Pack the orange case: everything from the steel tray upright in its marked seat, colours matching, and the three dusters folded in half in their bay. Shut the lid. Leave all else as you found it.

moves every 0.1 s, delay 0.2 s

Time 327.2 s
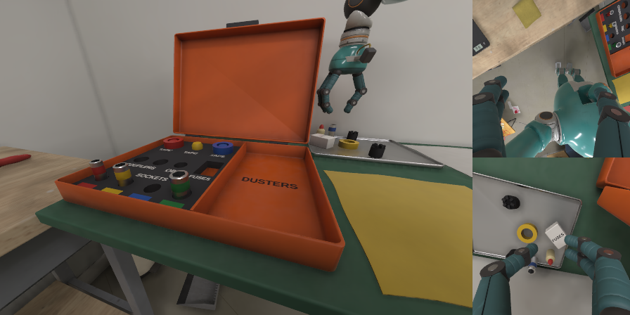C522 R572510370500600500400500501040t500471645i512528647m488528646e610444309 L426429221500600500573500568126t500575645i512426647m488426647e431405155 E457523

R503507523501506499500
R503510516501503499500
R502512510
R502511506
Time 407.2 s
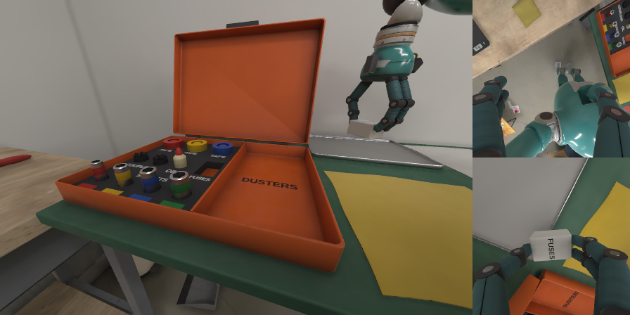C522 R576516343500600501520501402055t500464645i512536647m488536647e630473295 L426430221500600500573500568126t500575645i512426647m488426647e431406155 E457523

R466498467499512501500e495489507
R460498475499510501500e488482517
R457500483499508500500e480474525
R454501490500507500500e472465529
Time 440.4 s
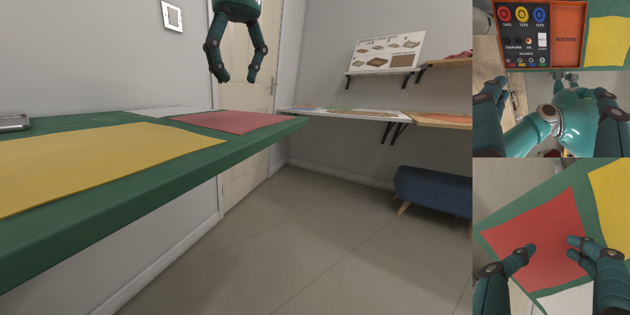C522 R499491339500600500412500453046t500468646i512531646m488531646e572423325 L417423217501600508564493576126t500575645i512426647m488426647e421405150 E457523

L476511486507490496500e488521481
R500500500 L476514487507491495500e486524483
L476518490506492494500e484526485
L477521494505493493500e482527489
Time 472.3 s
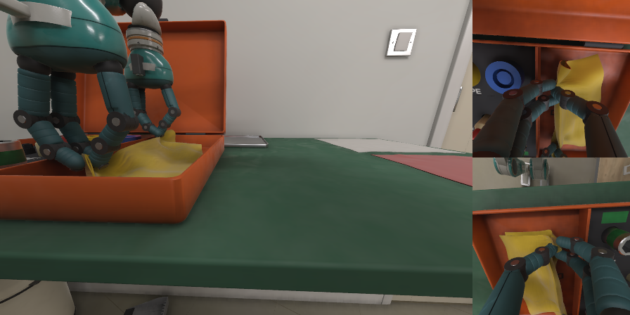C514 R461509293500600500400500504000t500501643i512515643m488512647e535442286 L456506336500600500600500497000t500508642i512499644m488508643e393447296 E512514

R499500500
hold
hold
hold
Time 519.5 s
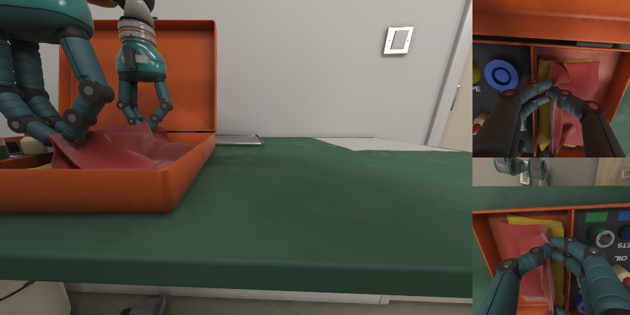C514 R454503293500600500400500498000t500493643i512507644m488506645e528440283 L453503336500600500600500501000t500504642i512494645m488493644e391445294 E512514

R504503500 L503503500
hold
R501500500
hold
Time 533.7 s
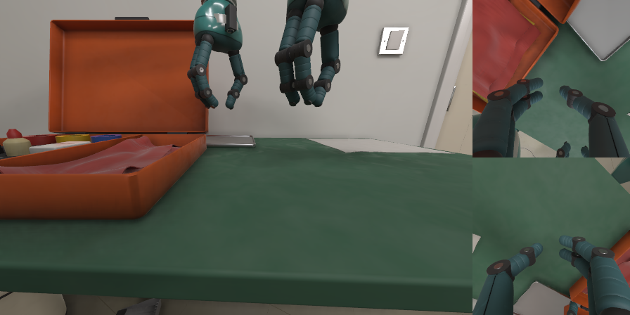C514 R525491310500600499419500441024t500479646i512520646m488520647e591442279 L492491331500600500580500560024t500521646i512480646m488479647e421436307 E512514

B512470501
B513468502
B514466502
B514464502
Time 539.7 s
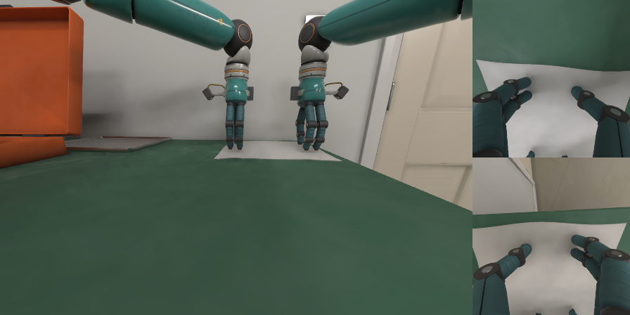C514 R544514353500600499494499400059t500461646i512538646m488538647e580460288 L499514356500600499506501600060t500539646i512462646m488463647e438449313 E512514

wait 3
R500501501 L500501500
R500502501
R500502500 L500502500
R500502500 L500502500
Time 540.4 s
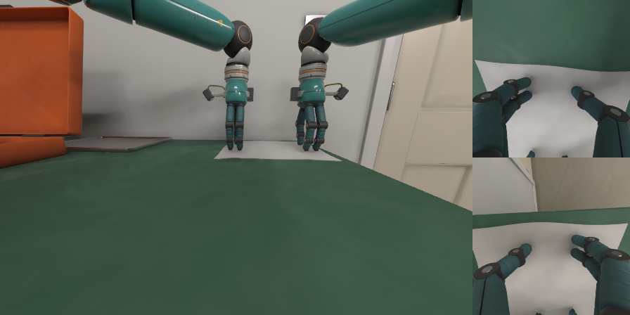C514 R544515353500600499494499400059t500461646i512538646m488538647e580461289 L499515356500600499506501600060t500539646i512462646m488463647e438450313 E512514

R500502500 L500502500
R500502500 L500502500
hold
hold
Rt500509500i500492500m500492500 L500502500t500491500i500508500m500509500
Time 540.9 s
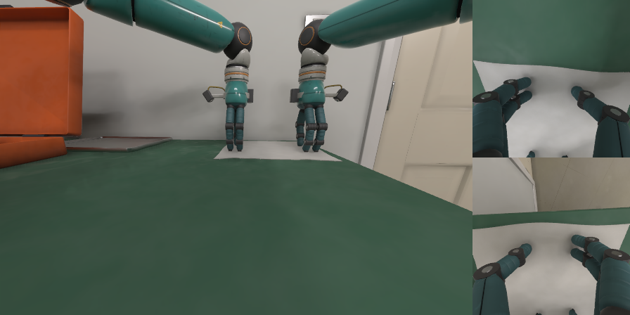C514 R544515353500600499494499400059t500461646i512538646m488538647e580461289 L499515356500600499506501600060t500539646i512462646m488463647e438450314 E512514

Rt500512500i500488500m500488500 Lt500488500i500512500m500512500
R500502500t500512500i500488500m500488500 Lt500488500i500512500m500512500
Rt500513500i500488500m500488500 Lt500487499i500512500m500513499
Rt500513499i500488500m500501499 Lt500487499i500512500m500513499
Rt500506499i500490500m500502499 Lt500487499i500510500m500513499
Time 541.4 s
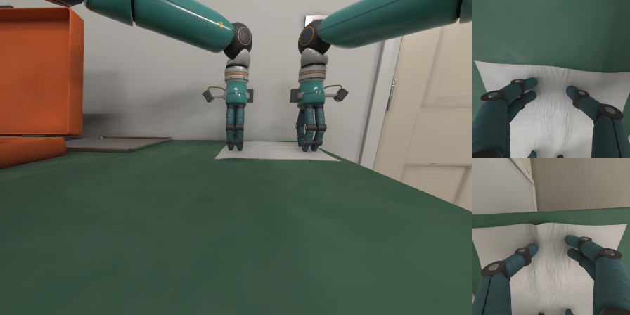C514 R544515353500600499494499400040t500473646i512527646m488532647e580461289 L499515356500600499506501600041t500530646i512473647m488471647e438450314 E512514

Rt500505499i500495500 Lt500489497i500507498m500508498
Rt500505499i500497499m500496500 Lt500480492i500516494m500515495
Rt500514495i500489496m500488498 Lt500475488i500521492m500521492
Rt500522490i500482493m500480496 Lt500481491
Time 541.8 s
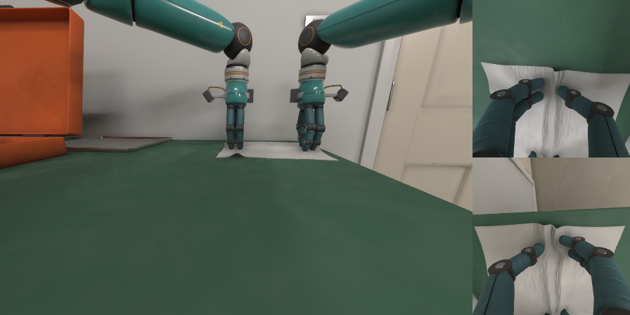C514 R544515353500600499494499400028t500481645i512520647m488533646e580461289 L499515356500600499506501600016t500516644i512484646m488482646e438450314 E512514

Rt500523488i500480492m500479494 Lt500490496i500510497m500511496
Rt500516492i500485495m500484496 Lt500495499i500506499m500506499
Rt500510496i500487496m500492498 L500502500t500499501i500503500m500502500
Rt500508497i500488496m500495499 Lt500501502i500501501m500501501
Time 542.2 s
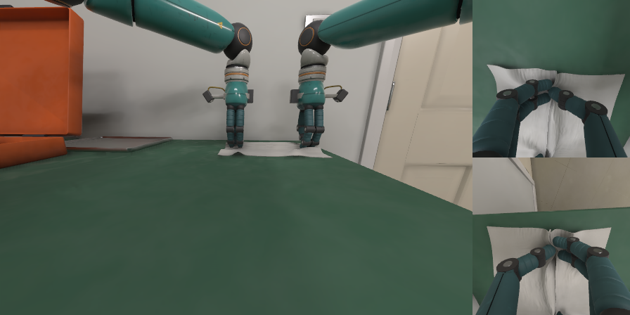C514 R544516353500600499494499400000t500498639i512510643m488516643e580461289 L499515356500600499506501600000t500505640i512493643m488492643e438450314 E512514

R500502501t500505499i500490498m500497500 Lt500502502i500500501m500500501
Rt500502500i500493498m500500501 Lt500503502i500499501m500499501
Rt500500501i500495499m500502501 L500502501i500498501
Rt500499502i500496500m500503501 Lt500503502m500499501
Rt500497502i500497500m500504501 Lt500503502i500497502m500498501
Rt500497502i500498500 Lt500503502
Rt500497502m500502501
Ri500499500m500502501
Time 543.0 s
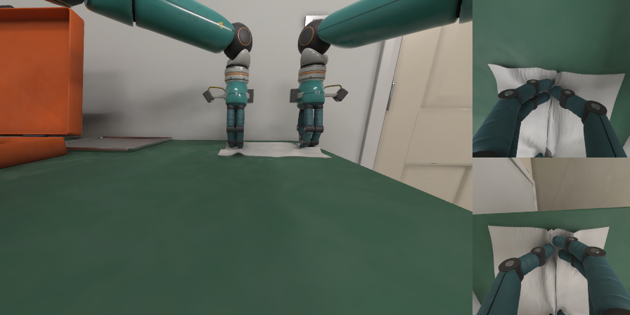C514 R543515353500600499494499400001t500496642i512509646m488519645e580461289 L499515356500600499506501600000t500509644i512493645m488490645e438450314 E512514

R501503500t500498502i500500501
Lm500500501
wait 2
Rt500502499i500498500m500499500 Lt500499500i500500501m500501500
Rt500509496i500493498m500493499 Lt500492497i500506498m500507498
Rt500517491i500486494m500487496 Lt500484492i500513494m500514494
R501502501t500523486i500480491m500482493 Lt500477487i500518491m500520491
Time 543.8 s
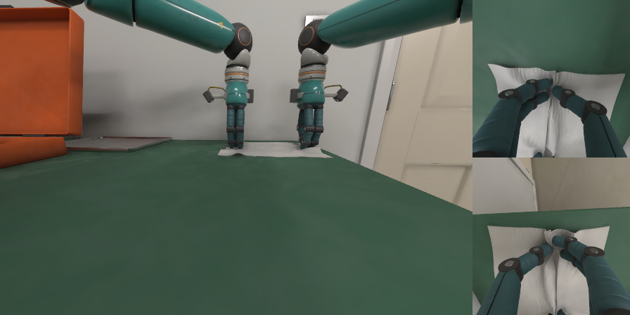C514 R543515353500600500494500400005t500493645i512509646m488520646e580461289 L499515356500600499506501600001t500509645i512492646m488490646e438450314 E512514

Rt500522486i500480490m500484493
R500501501t500521487m500486494
Ri500479490 Li500515492
hold
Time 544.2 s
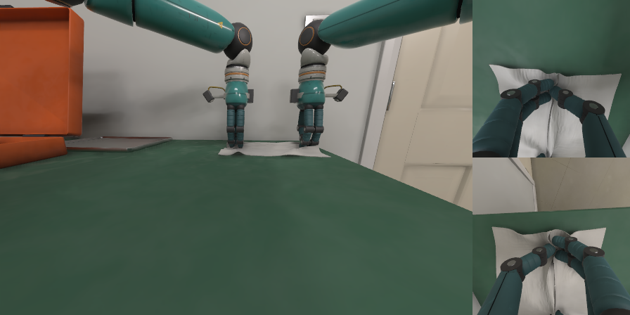C514 R544515353500600499494499400000t500498643i512509646m488512644e580461289 L499515356500600499506501600000t500506643i512496644m488493645e438450314 E512514

hold
L499501500
R501499500 L499499500500499500500
R501496500 L500497499
R500493501 L500494499
R500491501 L499490500
R500489500 L499488500
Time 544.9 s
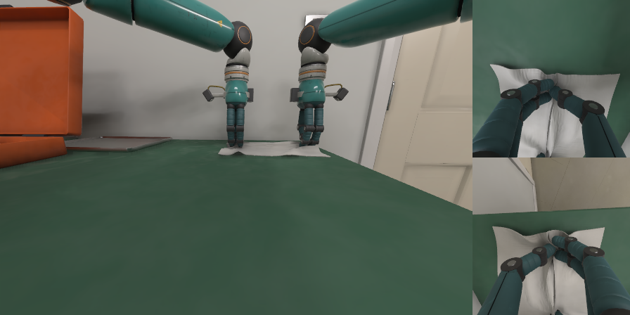C514 R544514353500600499494499400000t500498643i512509646m488512644e580461288 L499515356500600499505501600000t500506643i512496644m488494645e438450313 E512514

R500487499 L499486499
R500485498 L499484499
R500483497501501500500 L499483499501501500500
R500481497 L499482499
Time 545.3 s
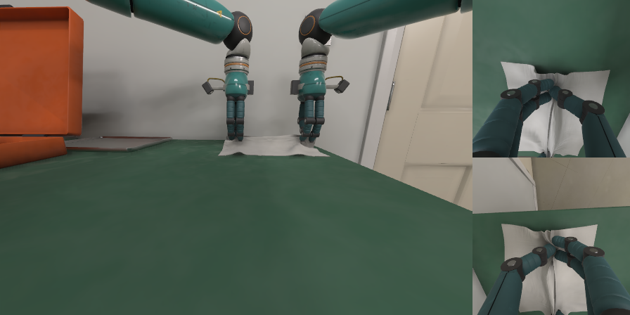C514 R543510353500600499494499400000t500498643i512509646m488511644e580459288 L499510355500600499505501600000t500506643i512496644m488494645e438447313 E512514

R500482496500502500500 L499482498500501500500
R499483496 L499482498
R499483495500501500500 L499483498500501501500
R498482494500502500500 L499483498500502501500
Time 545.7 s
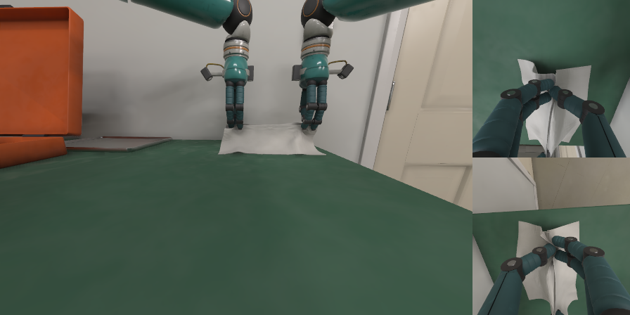C514 R543503352500600500493500400000t500498643i512509646m488511644e580455288 L499503355500600500506500600000t500506643i512496644m488494645e437444312 E512514

R498483493500503500500 L499483497500503500500
R498484492500504500500 L498484497500504500500
R497485491499504500500 L497485497499505500500
R497485491499505500500e502488496 L497485498499505500500
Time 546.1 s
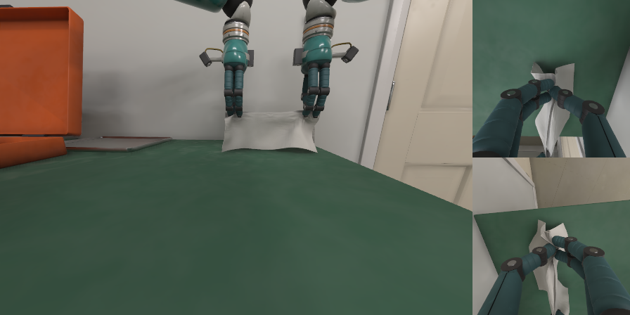C514 R542494349500600500490500401000t500498643i512509646m488511644e581451287 L498494354500600500510500600000t500506643i512496644m488494645e437440311 E512514

R496485490500505500500 L497485498500505500500
R496486490500505500500 L498487497500505500500
R497488491500504500500 L498488497500504500500
R498491493500503500500 L498491498500503500500t500480488
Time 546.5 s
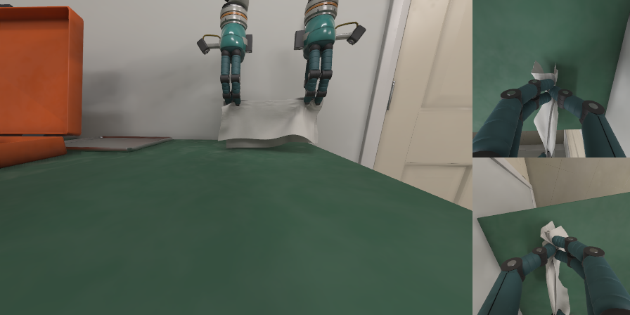C514 R541488345500600500483500402000t500498643i512509646m488511644e582447285 L497488353500600500517500599000t500505643i512496644m488494645e437438310 E512514

R498494495500502500500 L499494499500502500500
R499497498 L499496500
R500499499500501500500 L500498500500501500500
hold
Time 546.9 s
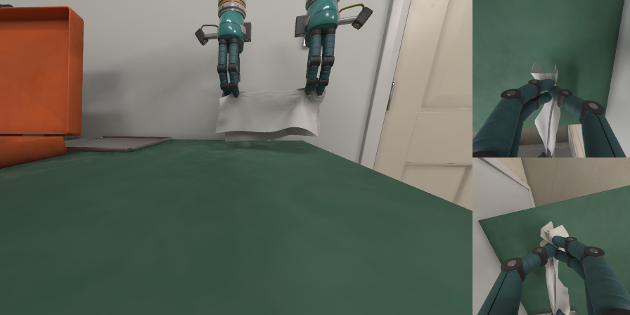C514 R540483342500600500478500402000t500498643i512509646m488511644e583445284 L496484352500600500522500598000t500505643i512496644m488494645e436436309 E512514

hold
R500500500
hold
hold
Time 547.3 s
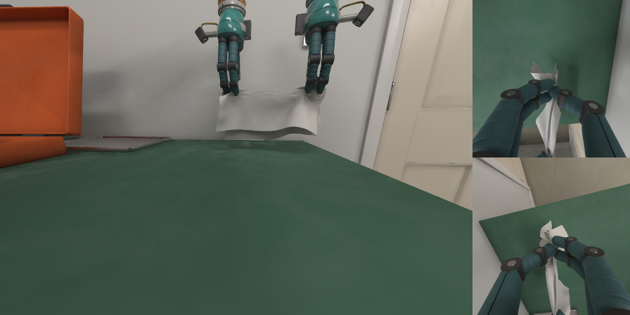C514 R540483342500600500477500403000t500498643i512509646m488511644e584444284 L496483352500600500523500597000t500505643i512496644m488494645e436436309 E512514

hold
hold
hold
hold
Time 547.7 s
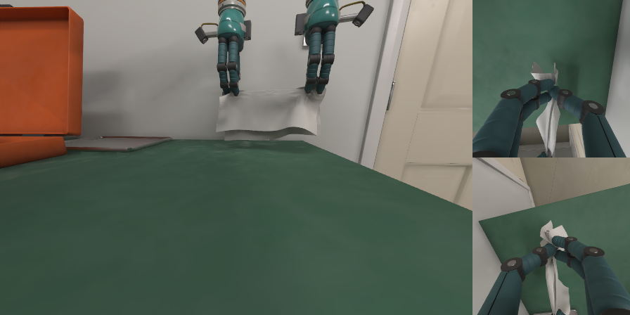C514 R540483342500600500477500403000t500498643i512509646m488511644e584444284 L496483352500600500523500597000t500505643i512496644m488494645e436436309 E512514

hold
hold
hold
R500500499500501500500
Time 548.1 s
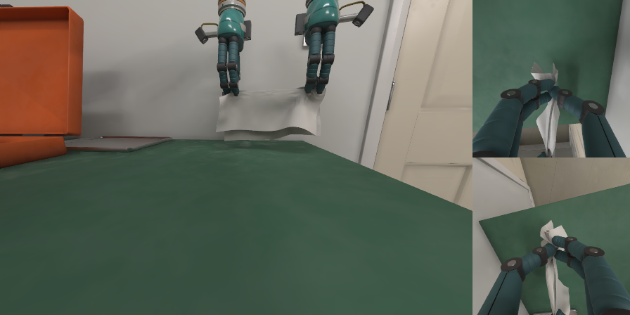C514 R540483342500600500477500403000t500498643i512509646m488511644e584444284 L496483352500600500523500597000t500505643i512496644m488494645e436436309 E512514

R500500497500502500500 L500500500500502500500
R499500494500503500500 L500500500500504500500
R499500492500505500500 L501500499500505500500
R498500490500507500500 L502500499500507500500
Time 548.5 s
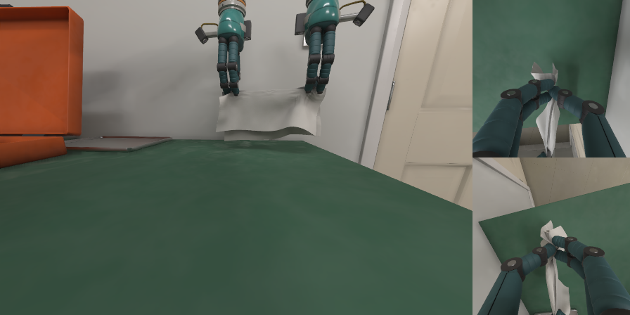C514 R540483341500600500476500403000t500498643i512509646m488511644e584444284 L496483352500600500524500597000t500505643i512496644m488494645e436436309 E512514

R497500487499509500500 L502500499500508500500
R497500484499510501500 L502500499500510500500
R496500482500512501500 L503500499500512500500i500515492
R495500480500513500500 L504500498500513500500
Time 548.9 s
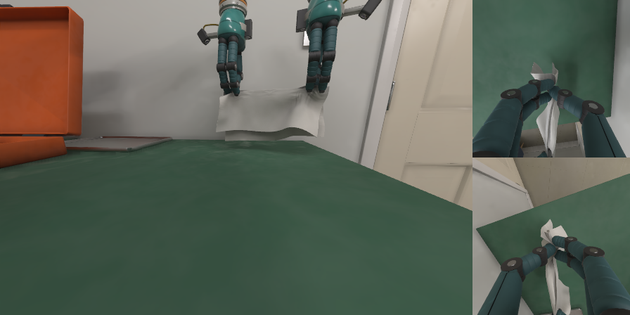C514 R539483337500600500466500406000t500498643i512509646m488511644e587444283 L497483351500600500533500594000t500505643i512496644m488494645e437436309 E512514

R494500478500514500500 L505500498500514500500
R493500478500515500500e508494495 L505500497500515500500
R493499479500515500500 L506500497500515500500
R492499480500514500500 L507499497500515500500
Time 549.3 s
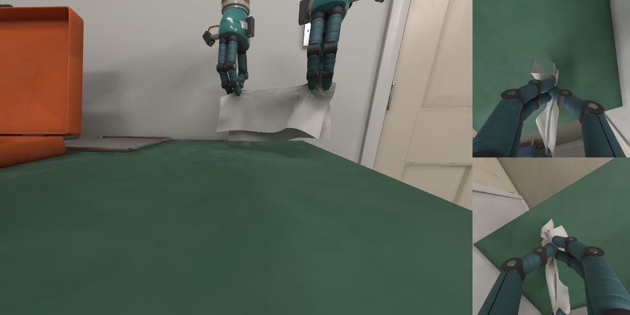C514 R537483328500600500449500414000t500498643i512509646m488511644e591444281 L499483351500600500551500586000t500505643i512497644m488494645e438437310 E512514

R492500480499515500500 L507500497500515500500
R492500480499515501500 L508500496500514500500
R491500480500515501500 L508500495500515500500
R491500481500515500500 L508500495500515500500
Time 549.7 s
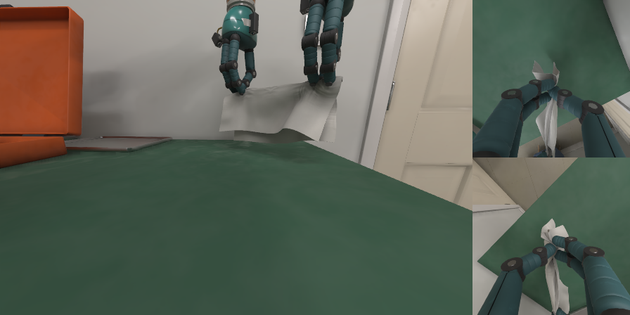C514 R534483319500600500431500428000t500498643i512509646m488511644e594442279 L501483349500600500569500573000t500505643i512497644m488494645e439437310 E512514

R490500482500515500500 L508500495500515500500
R490500482500515500500e499491497 L509500494500514500500
R490500482499514500500 L510500493499514500500
R489500483499514501500 L510500493499515500500
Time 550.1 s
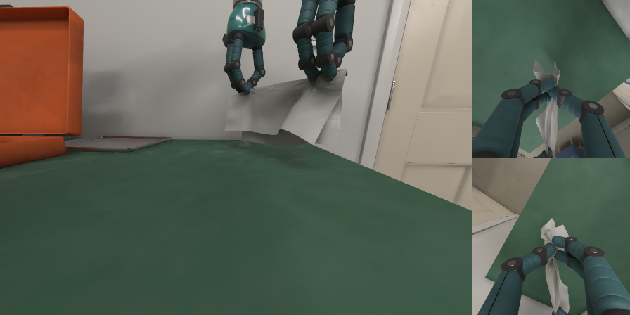C514 R530483311500600500417500445000t500498643i512509646m488511644e595441278 L505483347500600500583500556000t500505643i512497644m488494645e442438310 E512514

R488500484500515501500 L509501493500515500500
R489499485500515500500 L510500492500515500500
R489500485500514500500 L510500491500514500500
R489500486500514500500 L509500491500514500500i500514493
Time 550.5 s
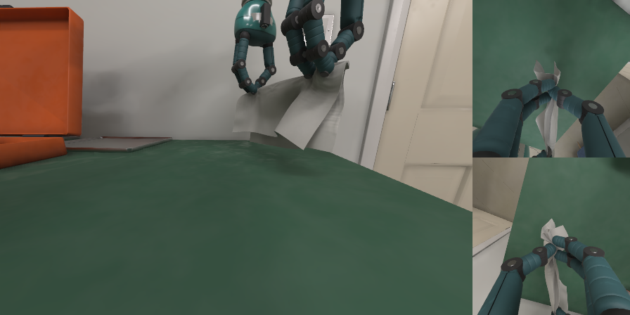C514 R525483303500600500406500465000t500498643i512509646m488511644e594438277 L509483344500600500593500536000t500505643i512497644m488494645e444438310 E512514

R490500488500513500500 L509500492500513500500
R491500490499511501500 L508500493500511500500e505496498
R493500492499509501500e496494499 L507500493500509500500m500517491
R494500493500507500500 L505500494500507500500
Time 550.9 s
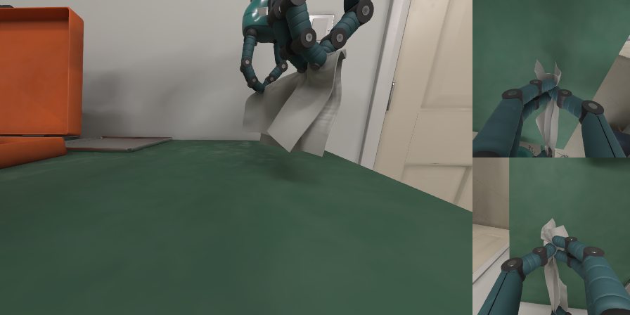C514 R521483297500600500401500485000t500498643i512509646m488511644e592435277 L513483341500600500599500516000t500505643i512498644m488494645e447438310 E512514

R495499494500506500500 L504499496500506500500
R496500496500504500500 L503500498500504500500
R498500498500503500500 L503500499500503500500
hold
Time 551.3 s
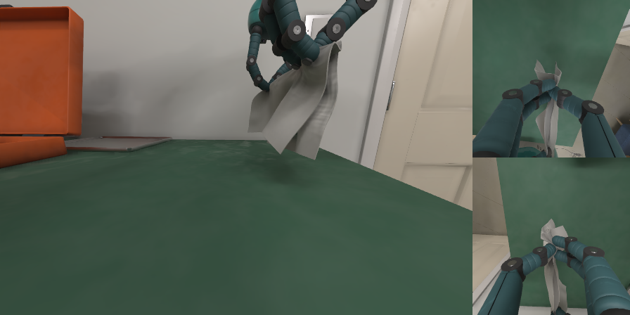C514 R518483294500600499400500496000t500499643i512509646m488511644e590433277 L516483338500600500600500504000t500505643i512498644m488494645e448437310 E512514

hold
hold
hold
B500501500
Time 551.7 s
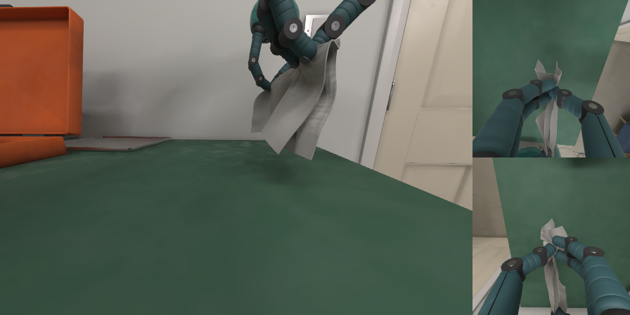C514 R517483293500600500400500499000t500499643i512509646m488511644e590432277 L517483338500600500600500502000t500505643i512498644m488494645e449437309 E512514

B499503500
B497507500
L499500499 B495511499
B493515499
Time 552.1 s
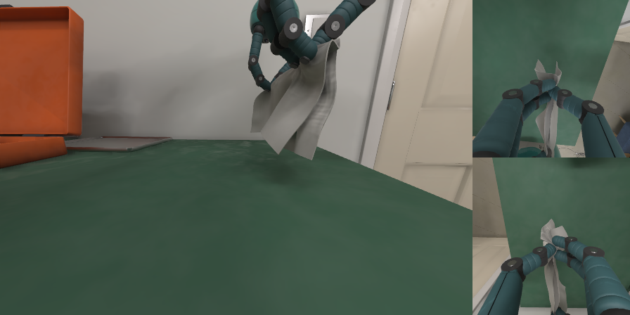C514 R517483293500600499400500499000t500499643i512509646m488511644e590433277 L517483338500600500600500502000t500505643i512498644m488494645e449437309 E512514

B492519499
B491523499
B490526499
B489528498
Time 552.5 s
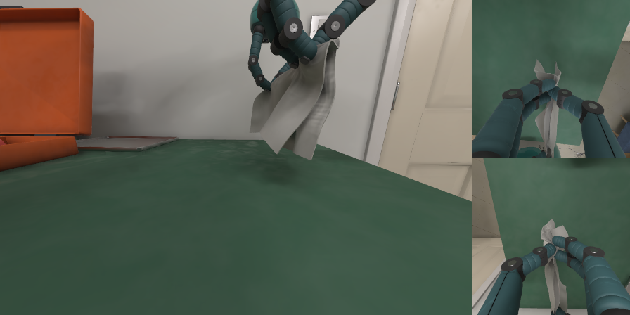C514 R517483293500600499400500499000t500499643i512509646m488511644e590433277 L516483338500600500600500502000t500505643i512498644m488494645e449437310 E512514

B487531498
B486533498
B485535498
B485537498
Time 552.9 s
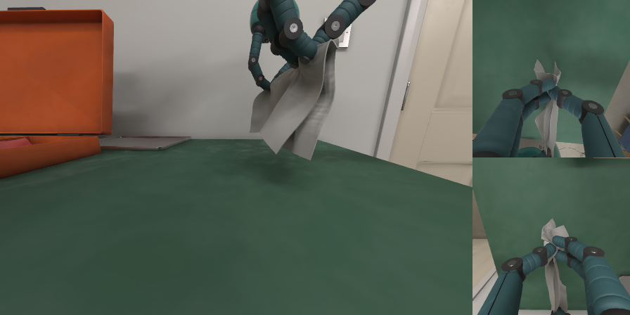C514 R517483293500600499400500499000t500499643i512509646m488511644e590433277 L516483338500600500600500502000t500505643i512498644m488494645e449437309 E512514

B485538498
B484538498
B484538498
B484538498
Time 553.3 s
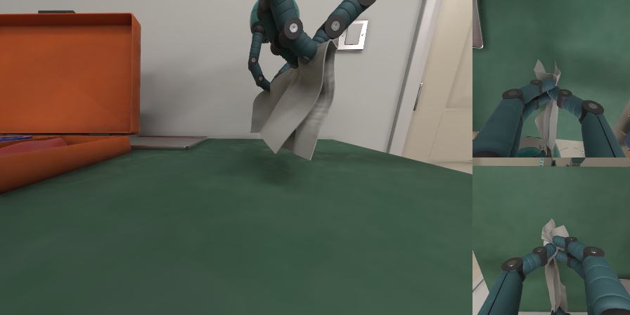C514 R517483293500600499400500499000t500499643i512509646m488511644e590433277 L516483338500600500600500502000t500505643i512498644m488494645e449437309 E512514

B485538498
B485538498
B485536498
B486533498
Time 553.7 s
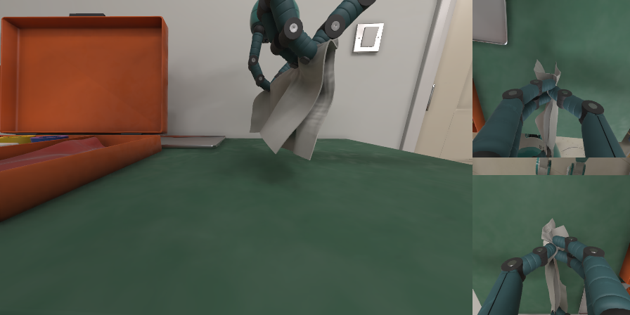C514 R517483293500600500400500499000t500499643i512509646m488511644e590433277 L516483338500600500600500502000t500505643i512498644m488494645e449437310 E512514

B487531499
B488529499
B489527499
B491524498
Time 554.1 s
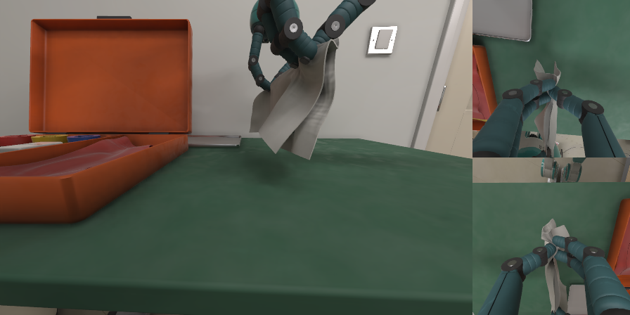C514 R517483293500600500400500499000t500499643i512509646m488511644e588433277 L516483338500600500600500502000t500505643i512498644m488494645e447437309 E512514

B492520499
B493516499
B495512499
B496509499
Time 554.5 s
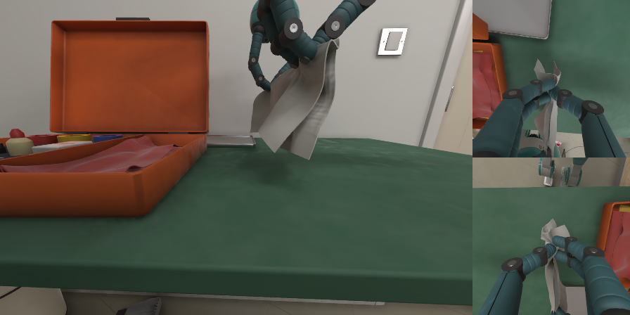C514 R517483293500600499400500499000t500499643i512509646m488511644e590433277 L516483338500600500600500502000t500505643i512498644m488494645e449437310 E512514

hold
hold
hold
hold
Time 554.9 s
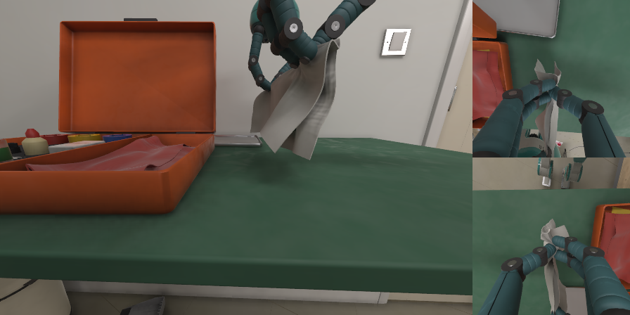C514 R517483293500600499400500499000t500499643i512509646m488511644e590433277 L516483338500600500600500502000t500505643i512498644m488494645e449437310 E512514

hold
hold
hold
hold
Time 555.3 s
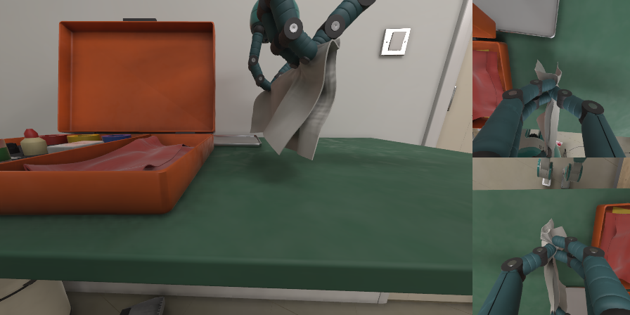C514 R517483293500600499400500499000t500499643i512509646m488511644e590433277 L516483338500600500600500502000t500505643i512498644m488494645e449437309 E512514

hold
hold
hold
hold
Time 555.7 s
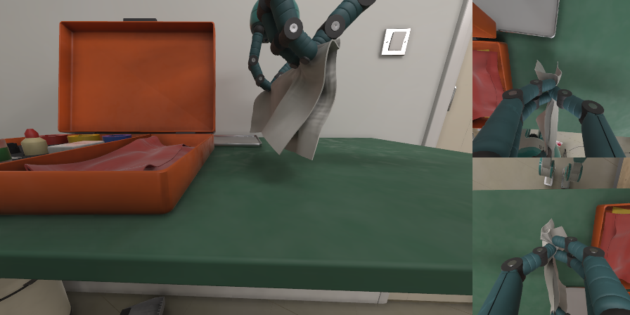C514 R517483293500600499400500499000t500499643i512509646m488511644e590433277 L516483338500600500600500502000t500505643i512498644m488494645e449437309 E512514

hold
hold
hold
hold
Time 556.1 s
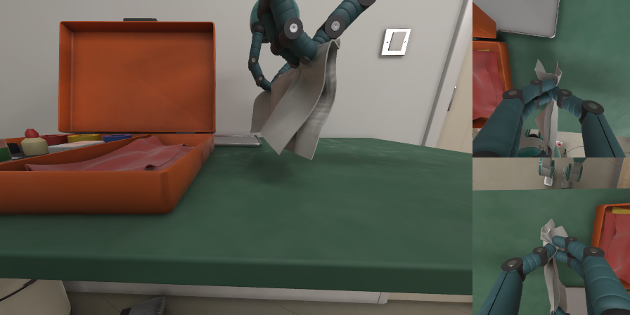C514 R517483293500600499400500499000t500499643i512509646m488511644e590433277 L516483338500600500600500502000t500505643i512498644m488494645e449437309 E512514

hold
hold
hold
R498501500 L498501500
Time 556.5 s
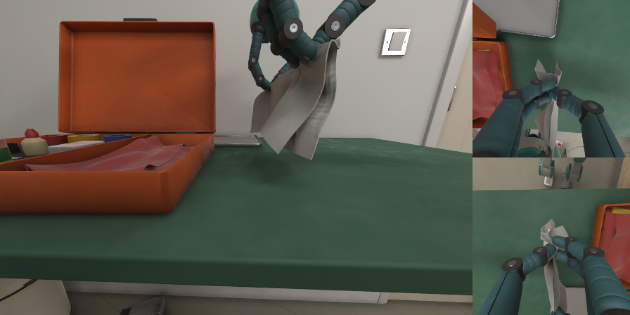C514 R517483293500600499400500499000t500499643i512509646m488511644e590433277 L516483338500600500600500502000t500505643i512498644m488494645e449437309 E512514

R496501500 L496501500
R493502500 L493502500
R490503500 L491503500
R487504499 L487504500
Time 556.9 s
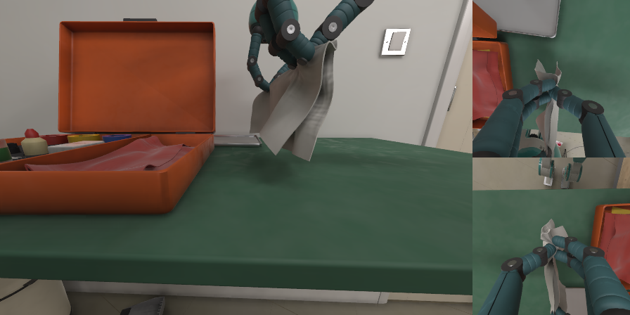C514 R517483293500600499400500499000t500499643i512509646m488511644e589433277 L516483338500600500600500502000t500505643i512498644m488494645e448437310 E512514

R485505499 L484504499
R483506499 L482505499
R482506500 L482506499
R481506500 L482506500
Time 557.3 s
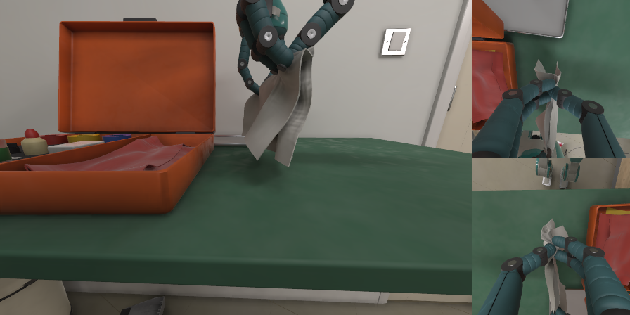C514 R511485293500600499400500499000t500499643i512509646m488511644e584433279 L510485337500600500600500502000t500505643i512498644m488494645e442438310 E512514

R481506499501499500500 L482506500
R482506499 L481506500
R482506500 L481506499
R482506500e484500504 L482506499
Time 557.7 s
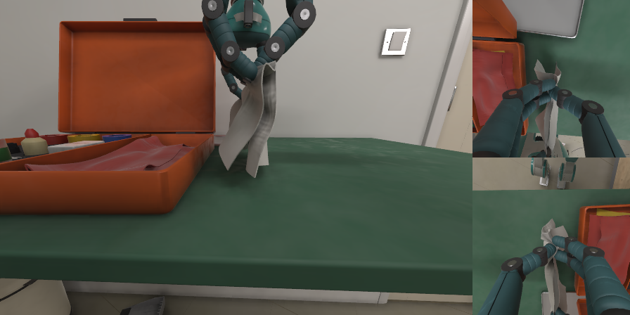C514 R504487293500600499400500499000t500499643i512509646m488511644e577434282 L504487337500600500600500502000t500505643i512498644m488494645e434439310 E512514

R482507499e482498503 L483507500
R482507499 L482507500499500500500
R482507499 L482508499
R482507500 L482507499
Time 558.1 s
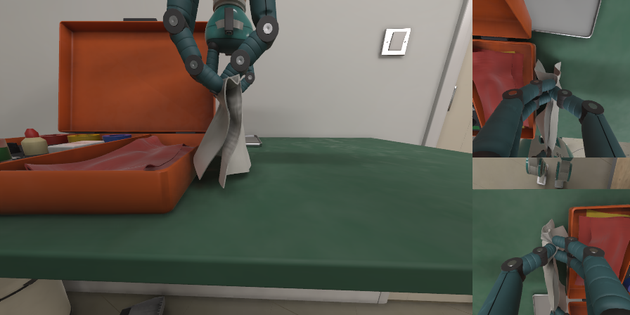C514 R495490293500600500400500498000t500499643i512509646m488511644e570434284 L495490337500600500600500502000t500505643i512498644m488494645e426441310 E512514

R482507500 L482507500
R482507500 L482507500
R482507500 L482507500
R482507500 L482506500
